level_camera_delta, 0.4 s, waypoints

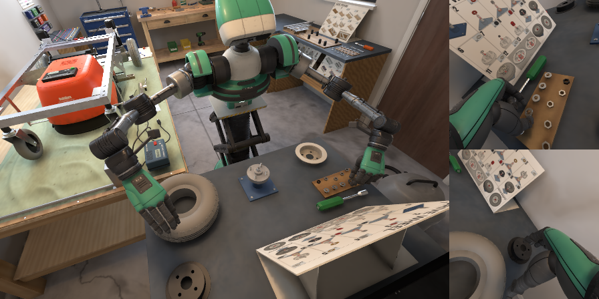R -202 499 302, 0 100 0, 73 0 -68, 96, tips 15 -10 124, 21 99 126, 4 104 126, -12 104 122, -28 102 103. L 435 657 495, -22 98 3, 34 5 94, 12, tips 15 -27 124, 15 -66 125, 6 -44 74, -10 -40 66, -21 -39 60. Base. Camera 690, -5 69 73, 100 7 0

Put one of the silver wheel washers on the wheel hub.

R500500500500502500501t500499500i500504498m500500500r500500500l500500500 L500508500500500499499t500498500i500501500m500500499r500500499l500500500 B500500500
